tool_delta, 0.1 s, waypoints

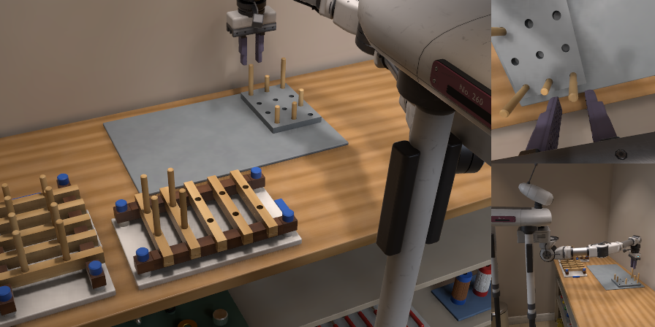R 13 729 1516, 0 100 0, -92 0 -38, 29. Base. Camera 855, 0 57 82, 100 0 0

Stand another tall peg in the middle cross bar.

R501501533500500500500 B500500500
